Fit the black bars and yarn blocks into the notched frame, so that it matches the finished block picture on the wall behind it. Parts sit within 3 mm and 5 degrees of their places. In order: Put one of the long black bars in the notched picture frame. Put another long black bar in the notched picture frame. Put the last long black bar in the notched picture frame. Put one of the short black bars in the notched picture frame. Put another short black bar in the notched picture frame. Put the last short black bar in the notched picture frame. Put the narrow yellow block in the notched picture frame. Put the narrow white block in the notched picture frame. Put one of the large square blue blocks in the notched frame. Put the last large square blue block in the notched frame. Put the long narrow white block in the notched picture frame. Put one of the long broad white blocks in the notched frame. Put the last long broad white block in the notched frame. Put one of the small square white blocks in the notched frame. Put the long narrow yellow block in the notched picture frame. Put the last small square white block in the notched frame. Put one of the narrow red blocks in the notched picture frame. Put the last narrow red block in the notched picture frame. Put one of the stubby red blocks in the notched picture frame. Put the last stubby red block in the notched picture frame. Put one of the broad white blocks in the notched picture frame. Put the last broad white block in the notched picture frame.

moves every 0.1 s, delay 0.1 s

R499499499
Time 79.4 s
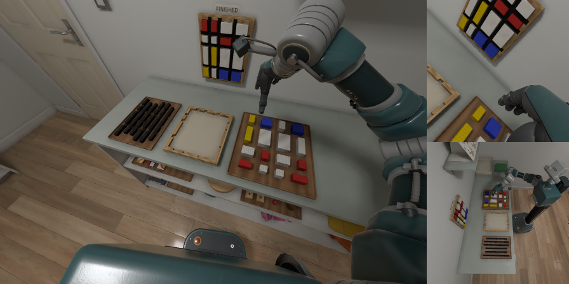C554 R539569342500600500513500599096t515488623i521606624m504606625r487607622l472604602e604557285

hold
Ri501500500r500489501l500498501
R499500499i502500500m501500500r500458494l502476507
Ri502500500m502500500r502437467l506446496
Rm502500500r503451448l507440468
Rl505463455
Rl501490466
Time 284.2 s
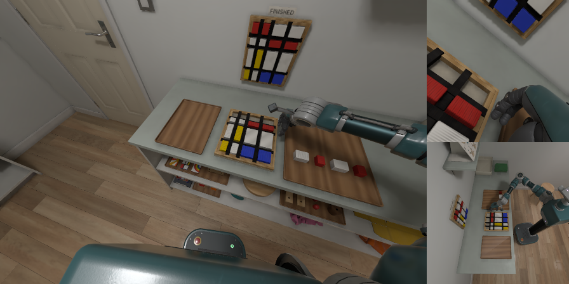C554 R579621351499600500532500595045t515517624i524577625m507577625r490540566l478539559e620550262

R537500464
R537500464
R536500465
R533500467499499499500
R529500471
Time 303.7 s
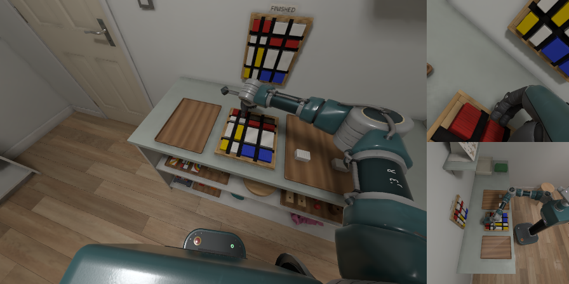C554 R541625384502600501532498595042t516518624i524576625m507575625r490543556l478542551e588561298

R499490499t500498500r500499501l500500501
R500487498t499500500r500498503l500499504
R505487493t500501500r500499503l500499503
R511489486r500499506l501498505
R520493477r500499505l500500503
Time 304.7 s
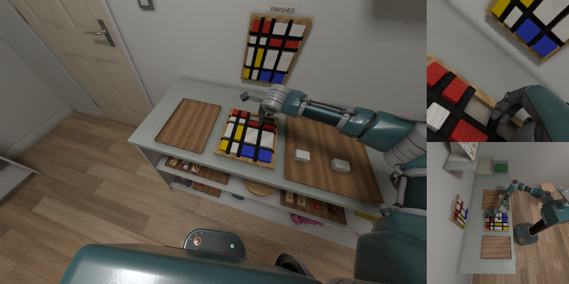C554 R559619365501600501532498595045t515516624i524576625m507576625r490541565l478540558e606557283

R537499459r500499501l500499501
R537500459
R537500459499499500500
R536500459
R534499462499500501500
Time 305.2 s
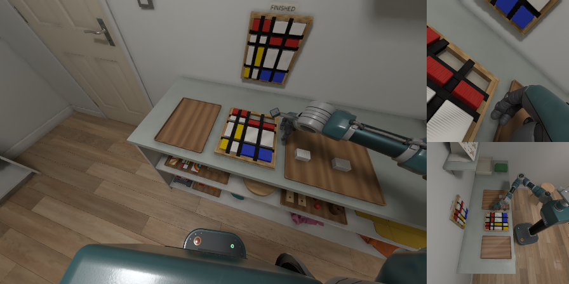C554 R581618341501600501531499595045t515516624i524576625m507576625r490540566l478539560e623554251

R531500465
R526501470
R522504475
R515508483
R509510489
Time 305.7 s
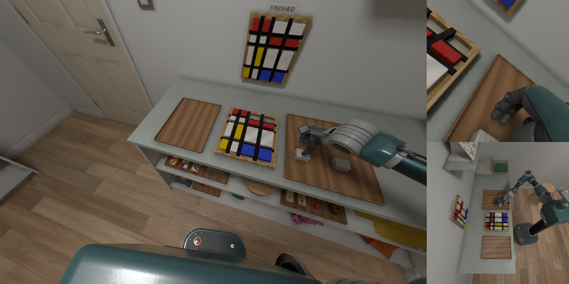C554 R594620327500600500532500595045t515516624i524576625m507576625r490540566l478539560e626554231

R503507495
hold
R499499499
hold
R499500499e500493501
R499506499
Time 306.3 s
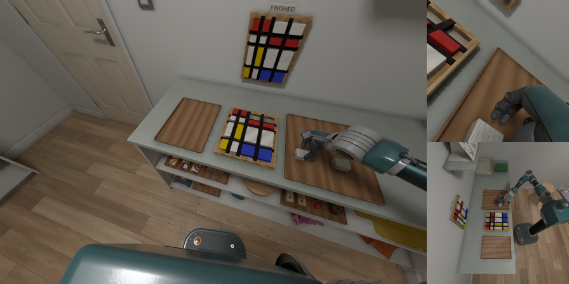C554 R595622325500600500532500595045t515516624i524576625m507576625r490540566l478539560e626554230

R499512499
R499513499
R499509499
R498505499
hold
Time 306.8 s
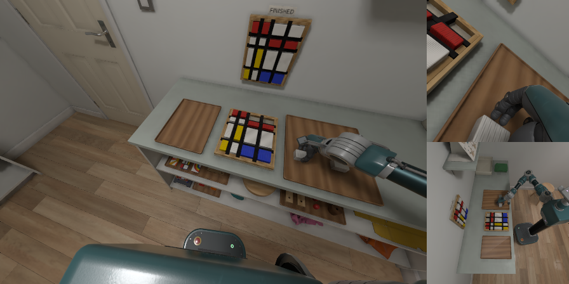C554 R595629325500600500532500595045t515516624i524576625m507576625r490540566l478539560e626555231

hold
hold
Rt500505500i499495500m500495500
hold
Rt500505500i500495500m500495500
Rt500501500i500499500m500499500
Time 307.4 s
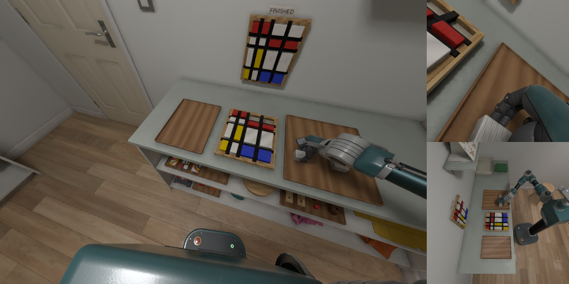C554 R595629325500600500532500595038t515519624i524573626m507573626r490540566l478539560e626556232

Rt500507499i500497499m500497499r500500499l501500499
Rt501514498i499494499m499494498r500500497l501500497
Rt501518496i499492498m499492497
Rr500500497l501500497
R499498500t501517496i499490498m500490497r500500497
R499495500r500500497l500500498
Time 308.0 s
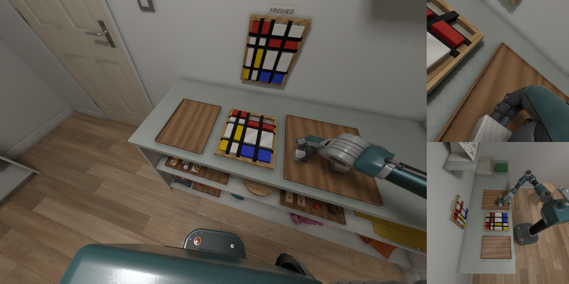C554 R595629325500600500532500595036t515521624i523572625m506572625r490540563l479539556e626556232

R499489499r500500497l500500498
R499482499
R495476504t501518496r500501497l500501498
R489471512499500499500
R480476523499500498500
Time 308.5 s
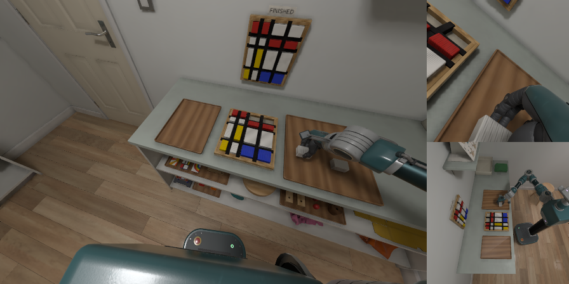C554 R593619328500600500532500595036t515521624i523571625m506571625r491540558l479540553e626554233

R472486534499500498500r499501499l500501499
R467496541499500497500
R465498543499500497500e484499558
R465499542500500497500r500501499l500501499
R466498542500500497500
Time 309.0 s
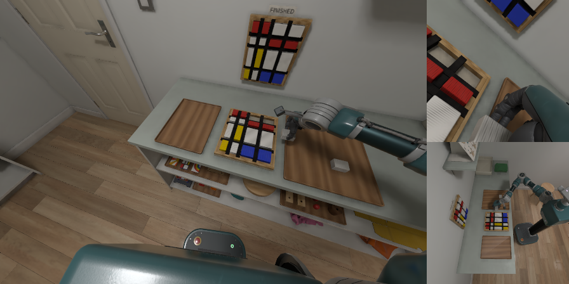C554 R579616346504600498532501595036t515521624i523571625m506571625r490541557l478541552e622555255

R466500541499500497500
R466499542499500497500
R467499540500500497500
R469499536500500497500e466500539
R473501531500500497500e470500530
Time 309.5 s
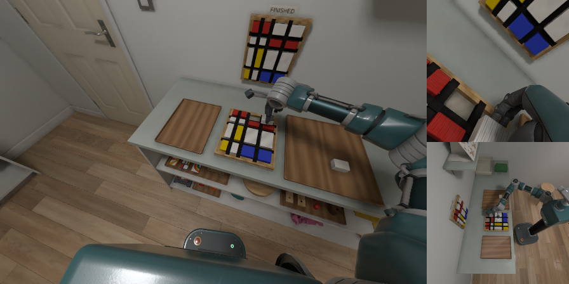C554 R561616370510599495532501595036t515521624i523571625m506571625r490542556l478542551e603555286

R478504526e472502526
R484510518
R491513510500499499500
R496510504
R498505501
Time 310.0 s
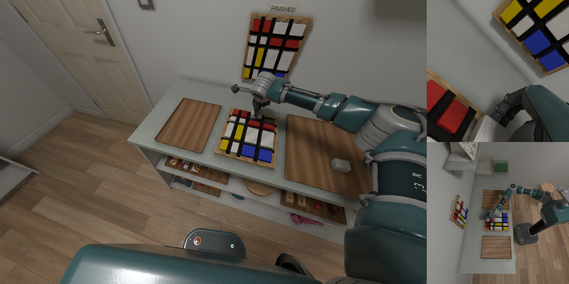C554 R555619379513599495531501595036t515521624i523571625m506571625r490542556l478542551e595556294

hold
hold
hold
R500501500501500500500
R500502501
R500504500
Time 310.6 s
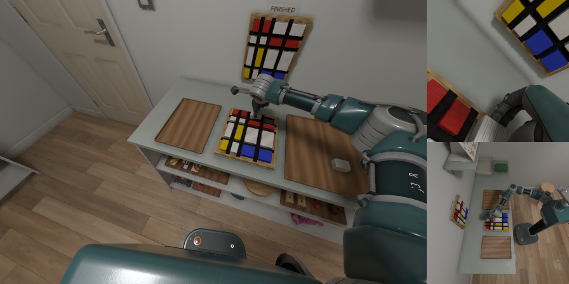C554 R555621380512599496531500595036t515521624i523571625m506571625r490542556l478542551e594557294

R498506499
R497506499
R497504500t500518496i499491498m500492498r500501499
R498503500
R499503499501500501500
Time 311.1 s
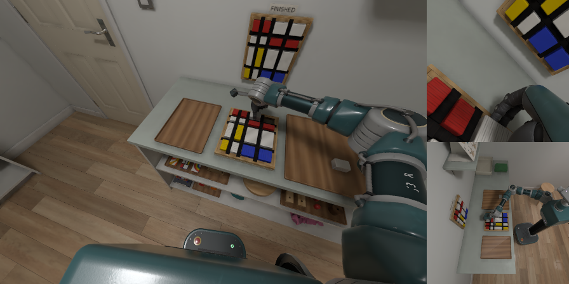C554 R554623380512599496531500595036t515521624i523571625m507572625r490542556l478542551e594558295

R502504498503500507500
R504504498504500513500
R503503498503500510500
hold
hold
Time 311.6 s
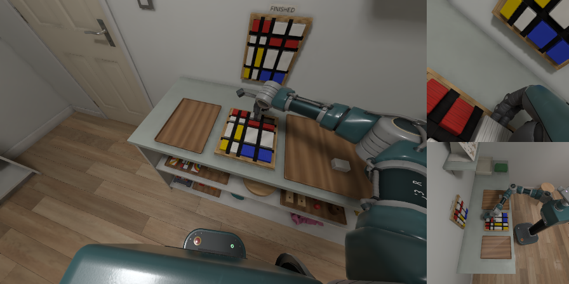C554 R555625380499600500531500595036t514521624i523571625m507572625r490543556l478542551e598561291

hold
Rt502518496
Rt501509499i500496500m500495499
R499500498500500501500t499500500i500499500m500499500
Rt500499500i500501500m500501500
Rt500499500i500502500m500502500
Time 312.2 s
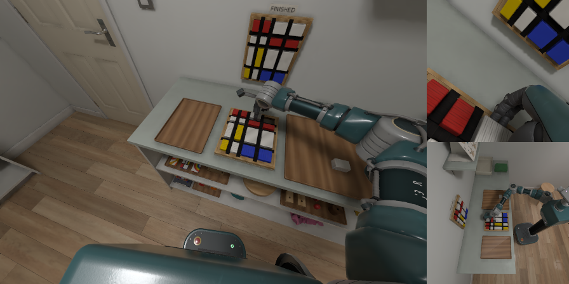C554 R555625380499600500531500595037t514520624i524572626m507572626r490543556l478542551e598561290

R499500499t500498500i500502500m500502500
Rt500497500i500503500m500502500
R499498499t500496500m500502500
R499496499
R499492500
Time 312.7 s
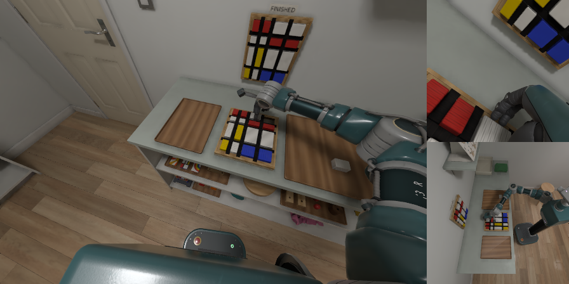C554 R555625380499600500531500595044t514517624i524576626m507576626r490543556l478542551e599561290

R499489499t500499500
R502487496t500501500m500501500r500499502l500499502
R508488491500500499500r500499503l501498503
R517491485t501501500r500498507l501498506e517493484
R525495477m499500499l500499503e523494477
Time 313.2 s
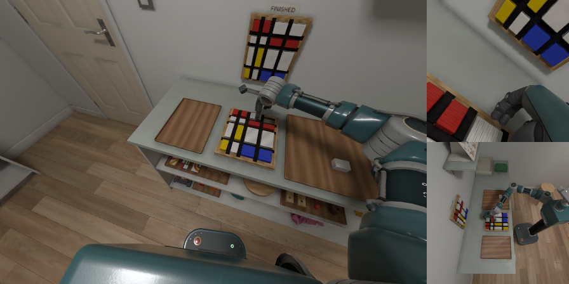C554 R558620377499600500531500595046t514516624i524576626m507577626r490542558l478540553e603558286

R532498471r500499503e527496470
R537499467r500500502l500500502e530498462
R539500465r500500502e529497459
R540500464r500500502
R540499464r500500502l500500502
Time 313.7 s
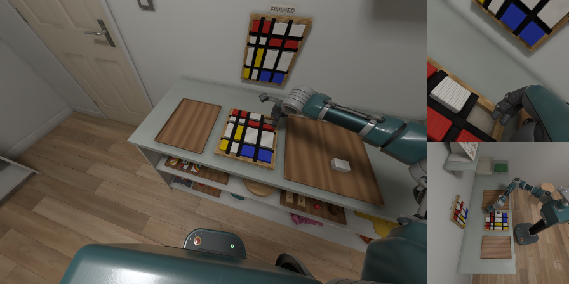C554 R574619363499600501531500595045t515516624i524576626m506577625r490540564l478540557e614557271

R540499464
R539500464
R539500464
R540500464
R540499464
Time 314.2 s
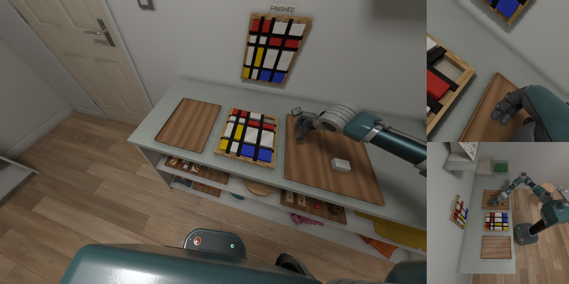C554 R595619344499600500531500595045t515516624i524576626m506577625r490540566l478540559e624555246

R540499464
R539499464l501499500
R538500466
R535500469
R531500472
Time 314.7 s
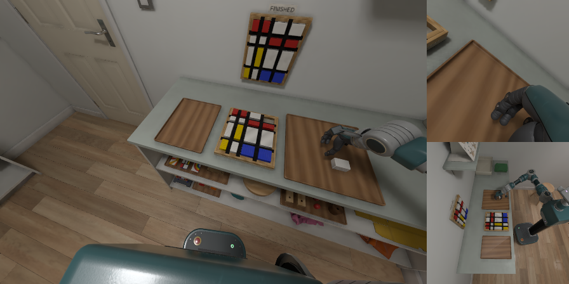C554 R619619324499600500531500595045t515516624i524576626m506577625r490540566l479539559e626553218

R525501476
R519505482
R512509488
R506509493
R501504497500500499500
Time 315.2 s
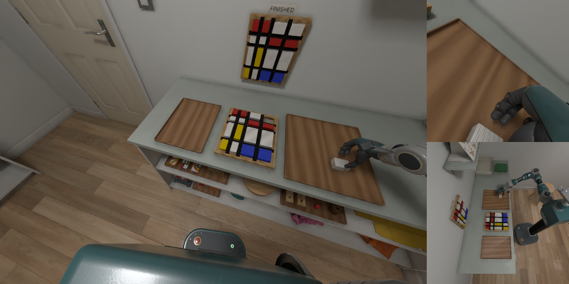C554 R629621315499600500531500595045t515516624i524576626m506577625r490540566l479539559e624552211

hold
hold
hold
R499506499
R499512499
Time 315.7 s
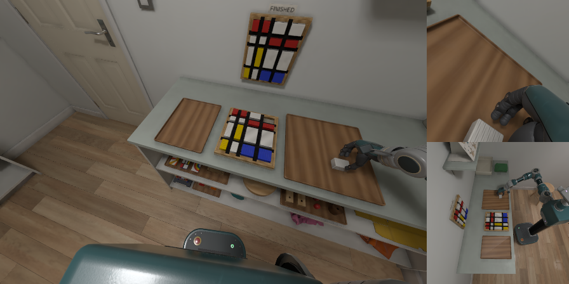C554 R630623314500600500531500595045t515516624i524576626m506577625r490540566l479539559e624551210

R499513499
R498509500
R498505499
hold
hold
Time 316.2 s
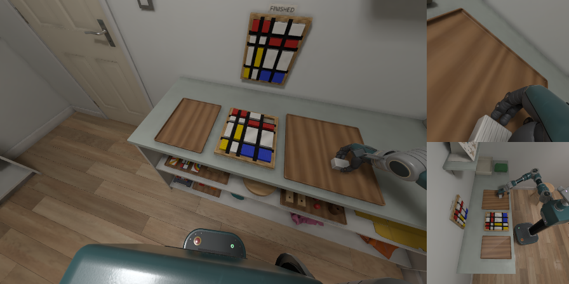C554 R630628314500600500531500595045t515516624i524576626m506577625r490540566l479539559e625552212

hold
Rt500505500i500495500m500496500
hold
Rt500505500i500495500m500496500
Rt500499500i500499500m500496500
Rt500501500i500498500m501500500
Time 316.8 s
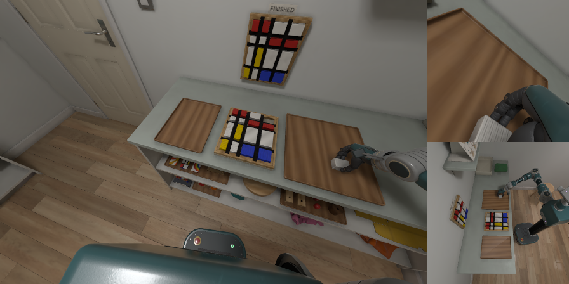C554 R630628314500600500531500595039t515519624i524572626m506573625r490540566l479539559e625552212

Rt501508499i500496499m500498499r500500499
Rt501515497i499493498m500496498r500500497l500500498
Rt501519496i499491498m500493498l501500497
R499498499t501517496r500500497
R499496499i499490498m500492498r500500497l501501497
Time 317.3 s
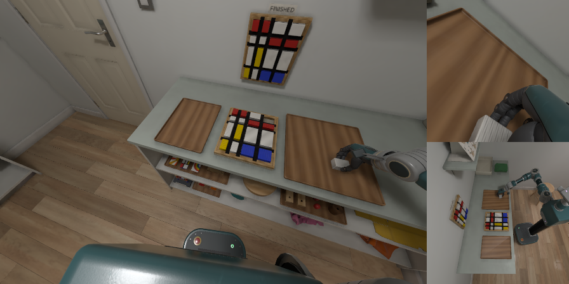C554 R630628314500600500531500595036t515521624i524572625m506572625r490540563l479539557e625552212

R499489500r500500497
R498481500r500500497l500500498
R494474504r500500497l500500498
R485471512499500499500
R475476524
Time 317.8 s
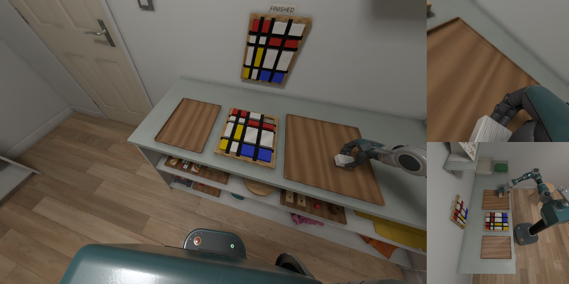C554 R629619315500600500531500595036t515521624i524571625m507572625r491540559l479539553e624551210

R465488534499500498500t502517496r499501498l500501498
R460496539499500497500
R458499540e501503550
R459499540500500497500r500502499l500501499e498501552
R459499539500500497500e494501554
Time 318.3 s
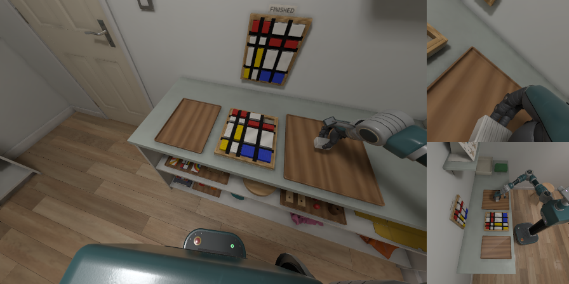C554 R608616336504600498531500595036t515521624i524571625m507572625r490541556l479541551e626555235

R459499539500500497500e490501554
R459499539500500497500
R458499539499500498500
R458499539499500498500
R460499537500500497500
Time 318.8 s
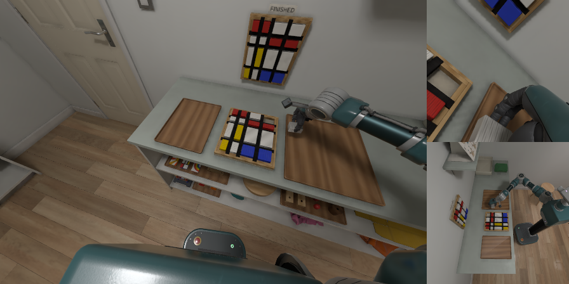C554 R589615356508600497531500595036t515521624i524571625m507572625r490542556l478541551e621555258

R463500534500500497500
R468501530500500498500
R473504525500499499500e476501532
R480508518500499499500
R488512510500500499500
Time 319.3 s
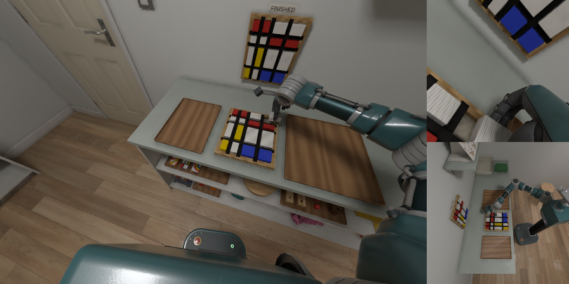C554 R573616372512599496531500595036t515521624i524571625m507572625r490542556l478541551e608556280

R494511504
R498506500
hold
hold
hold
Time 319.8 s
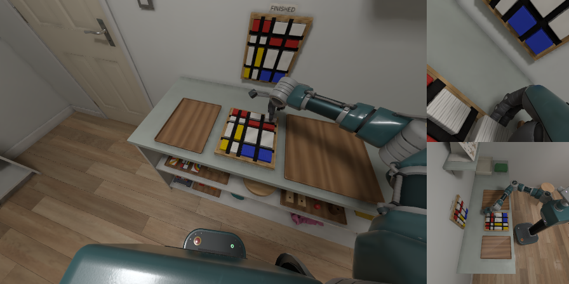C554 R571620374513599496531500595036t515521624i524571625m507572625r490542556l478541551e605557284

R499500500501501499500
R499501500502503499500
R498503500
R498505499
R498506499
R498505500
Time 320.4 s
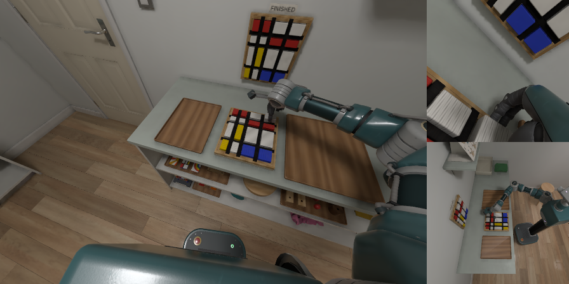C554 R571621374513599497533499594036t515521624i524571625m507572625r490542556l478541551e604558285

R498504500
R499503499500500501500
R502504498502500507500
R504503498504500513500t503517497m499492498
R503502498504500510500
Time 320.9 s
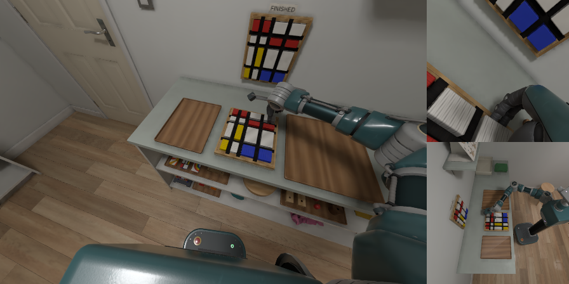C554 R571624375509600498534499594036t515521624i524571625m507572625r490542556l478541551e605560284

R501500498502500504500
hold
hold
hold
hold
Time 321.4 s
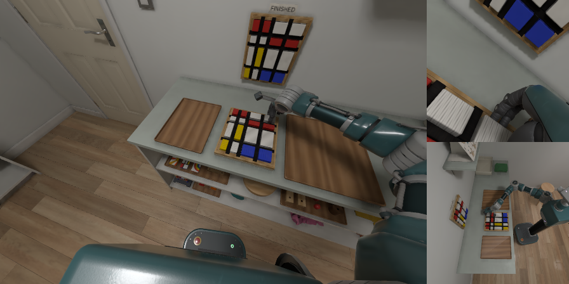C554 R572625374500600501534499594036t516521624i524571625m506572625r490542556l478541551e608561280

R499501499
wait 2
R499501498t500509498i500495499m500496499
R499501498500500500500t500499500i500499500m500499500
Ri500501500m500501500
Rt500498500i500502500m500501500
R499501499t500498500i500502500m500502500
R499500499t500497500i500502500m500503500
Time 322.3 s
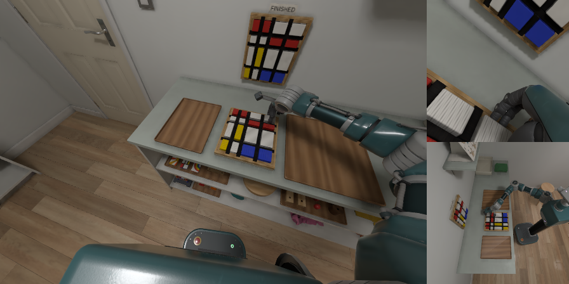C554 R572625374500600501534499594039t516519624i524574626m506574625r490542556l478541551e608561280

R499498499t500496500i500502500
R499495499m500501500
R499490499
R499487499
R499485499t500501500i500501500r500499502l500499501
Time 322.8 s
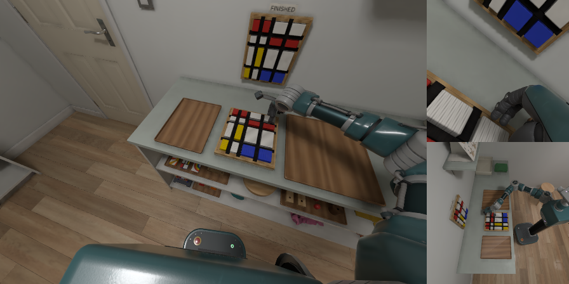C554 R571623374500600501534499594046t516516624i524576626m506576625r490542556l478541551e608561280

R499485499r500499504l500499503e500492501
R499489500m500501500r500497505l501498506
Rt499501500r500499506
Rl500500503
Rr500501503l500500503
